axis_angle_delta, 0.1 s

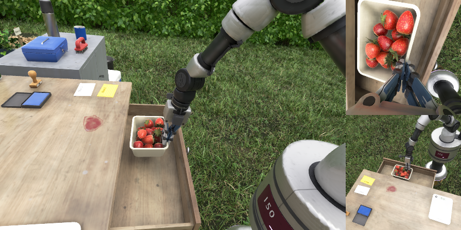R 436 -313 131, 20 0 -98, -98 0 -20, 2. Camera 521 200 626, -15 -79 -59, -99 10 11

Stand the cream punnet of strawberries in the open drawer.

position: 0.1 0.1 -4.0; rotation: -0.65 -0.76 -0.04 0.7; gripper: 0.0
